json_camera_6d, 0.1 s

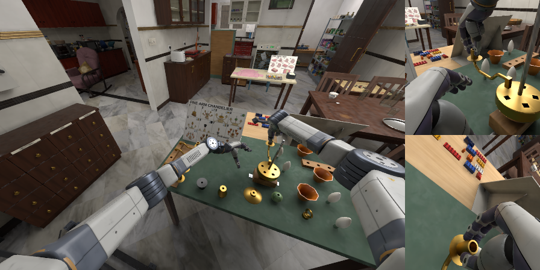R 404 30 800, 14 82 56, 45 -55 70, 16, tips 15 30 124, 23 61 125, 6 62 125, -10 43 56, -22 42 51. L 223 121 724, 63 73 27, -61 68 -41, 96, tips 15 12 123, 21 -106 124, 4 -106 125, -13 -107 122, -28 -104 102. Base. Head 0 40. Camera 1476, 0 -77 -64
{"right": {"position": [0.404, 0.030, 0.800], "rotation": [-0.883, -0.154, 0.444, 0.449, -0.553, 0.701], "gripper": 0.016, "thumb": [0.015, 0.030, 0.124], "index": [0.023, 0.061, 0.125], "middle": [0.006, 0.062, 0.125], "ring": [-0.010, 0.043, 0.056], "little": [-0.022, 0.042, 0.051]}, "left": {"position": [0.223, 0.121, 0.724], "rotation": [0.483, -0.089, -0.871, -0.612, 0.676, -0.409], "gripper": 0.096, "thumb": [0.015, 0.012, 0.123], "index": [0.021, -0.106, 0.124], "middle": [0.004, -0.106, 0.125], "ring": [-0.013, -0.107, 0.122], "little": [-0.028, -0.104, 0.102]}, "base": [0.000, 0.000, 0.000], "head": [-0.002, 0.693]}

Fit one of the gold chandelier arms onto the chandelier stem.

{"right": {"position": [0.405, 0.032, 0.799], "rotation": [-0.880, -0.158, 0.447, 0.450, -0.579, 0.680], "gripper": 0.001, "thumb": [0.016, 0.046, 0.119], "index": [0.022, 0.056, 0.124], "middle": [0.006, 0.051, 0.121], "ring": [-0.010, 0.043, 0.056], "little": [-0.021, 0.041, 0.051]}, "left": {"position": [0.223, 0.121, 0.724], "rotation": [0.484, -0.089, -0.871, -0.612, 0.676, -0.409], "gripper": 0.096, "thumb": [0.015, 0.012, 0.123], "index": [0.021, -0.106, 0.124], "middle": [0.004, -0.106, 0.125], "ring": [-0.013, -0.107, 0.122], "little": [-0.028, -0.104, 0.102]}, "base": [0.000, 0.000, 0.000], "head": [-0.002, 0.693]}
